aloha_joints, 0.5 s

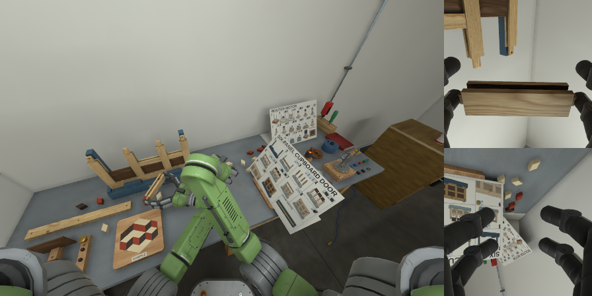R joints -45 -9 61 87 18 -148 32, 490 -10 343, 62 -25 -74, 60 76 25, 44, tips 18 -30 146, 18 30 146, -18 30 146, -18 -30 146. L joints -28 -25 55 58 -43 -128 47, 457 277 238, 27 96 -1, -96 27 0, 112, tips 18 64 146, 18 -64 146, -18 -68 146, -18 68 146. Torso joints 843. Base. Head 0 45. Camera 114 0 832, 71 0 -71, 0 -100 0
[-0.486, -0.435, 0.952, 1.021, -0.759, -2.228, 0.828, 0.89, 0.018, 0.064, 0.146, 0.018, -0.064, 0.146, -0.018, -0.068, 0.146, -0.018, 0.068, 0.146, -0.782, -0.162, 1.057, 1.525, 0.316, -2.575, 0.567, 0.35, 0.018, -0.030, 0.146, 0.018, 0.030, 0.146, -0.018, 0.030, 0.146, -0.018, -0.030, 0.146, 0.843, 0.000, 0.000, 0.000, -0.001, 0.785]

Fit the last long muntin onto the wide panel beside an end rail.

[-0.641, -0.603, 0.906, 1.031, -1.361, -1.802, 0.882, 0.89, 0.018, 0.065, 0.147, 0.018, -0.065, 0.147, -0.018, -0.029, 0.148, -0.018, 0.029, 0.148, -0.849, -0.174, 1.173, 1.428, 0.553, -2.540, 0.835, 0.35, 0.018, -0.030, 0.146, 0.018, 0.030, 0.146, -0.018, 0.030, 0.146, -0.018, -0.030, 0.146, 0.842, 0.000, 0.000, 0.000, 0.000, 0.785]
